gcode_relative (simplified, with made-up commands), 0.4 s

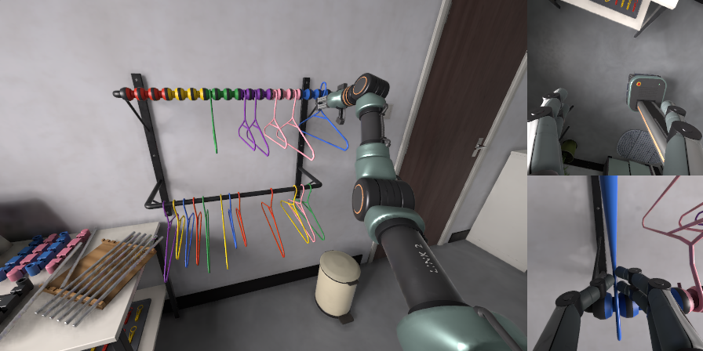R 710 -647 599, 94 -24 -23, 25 97 2, 1, tips 0 -10 145, 12 8 147, -12 9 147. L 350 400 353, 0 0 -100, 0 -100 0, 126, tips 0 75 145, 12 -74 147, -12 -74 147. Base. Head -30 23. Camera 134 -46 642, 80 -46 -39, -50 -87 0

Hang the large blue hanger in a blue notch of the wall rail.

T1 G91 G1 X7.1 Y-2.7 Z-24.3 A0.1 B0.1 C0.1 S0.0
T2 G91 G1 X-0.4 Y-0.1 Z0.2
